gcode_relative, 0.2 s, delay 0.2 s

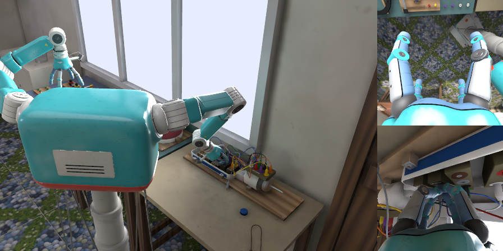R 387 -497 72, 20 -61 -77, 84 -30 45, 2, tips 0 -1 119, 6 0 122, 0 14 120, -13 0 120. L 404 261 475, 1 0 -100, 0 -100 0, 126, tips 0 73 123, 73 0 123, 0 -73 123, -73 0 123. Base. Camera -930 -368 1046, 86 4 -50, 5 -100 2

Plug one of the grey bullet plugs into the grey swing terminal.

T1 G91 G1 X0.0 Y0.1 Z-3.0 A0.0 B0.0 C0.0 S0.0
